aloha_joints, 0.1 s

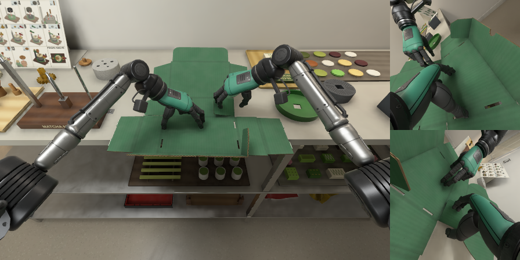R joints 55 23 -31 72 68 -77 -72, 620 -123 894, 31 0 -95, 5 100 1, 55, tips 15 12 124, 24 82 125, 6 83 126, -10 40 67, -21 39 60. L joints 55 21 -42 75 74 -78 -53, 549 40 865, 3 -3 -100, -8 100 -3, 96, tips 15 13 122, 24 -106 124, 6 -106 125, -10 -40 66, -21 -39 60. Torso joints 253. Base. Head 0 41. Camera 129 1 1304, 67 0 -74, 0 -100 0
[0.954, 0.358, -0.730, 1.317, 1.286, -1.367, -0.930, 1.00, 0.015, 0.013, 0.122, 0.024, -0.106, 0.124, 0.006, -0.106, 0.125, -0.010, -0.040, 0.066, -0.021, -0.039, 0.060, 0.956, 0.403, -0.543, 1.257, 1.189, -1.341, -1.253, 0.58, 0.015, 0.012, 0.124, 0.024, 0.082, 0.125, 0.006, 0.083, 0.126, -0.010, 0.040, 0.067, -0.021, 0.039, 0.060, 0.253, 0.000, 0.000, 0.000, -0.001, 0.722]

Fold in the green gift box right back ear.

[0.953, 0.340, -0.753, 1.263, 1.276, -1.368, -0.963, 0.93, 0.011, 0.007, 0.123, 0.024, -0.106, 0.124, 0.009, -0.103, 0.128, -0.009, -0.040, 0.067, -0.021, -0.039, 0.059, 0.925, 0.493, -0.486, 1.359, 1.255, -1.426, -1.218, 0.58, 0.015, 0.012, 0.124, 0.024, 0.081, 0.126, 0.006, 0.083, 0.126, -0.010, 0.040, 0.067, -0.021, 0.039, 0.059, 0.252, 0.000, 0.000, 0.000, 0.000, 0.722]
